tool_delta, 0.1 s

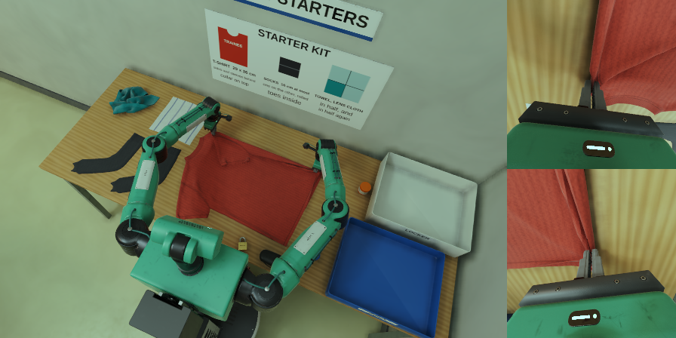R 363 1450 797, -2 100 -3, 38 3 92, 4. L -178 1448 1022, -1 100 -4, -39 -4 -92, 4. Base. Camera 2303, 2 88 48, 100 -3 0

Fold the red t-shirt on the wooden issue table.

R499501501499500500499 L499499500501500500497 B500500500
